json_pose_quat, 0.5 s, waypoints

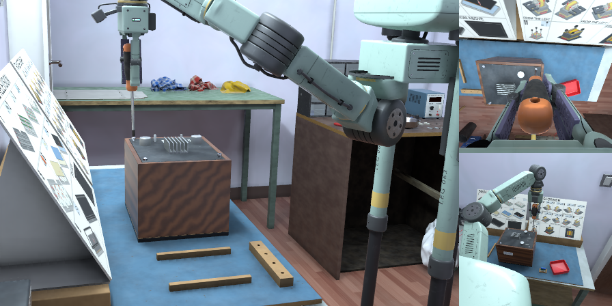R 762 -99 312, -1 0 -100, 9 -100 0, 29. Base. Camera 869 1120 441, -25 -94 -24, -97 25 4
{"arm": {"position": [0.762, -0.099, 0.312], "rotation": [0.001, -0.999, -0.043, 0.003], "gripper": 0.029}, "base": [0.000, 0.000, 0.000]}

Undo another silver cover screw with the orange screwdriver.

{"arm": {"position": [0.763, -0.099, 0.312], "rotation": [0.003, -0.889, 0.458, 0.002], "gripper": 0.000}}
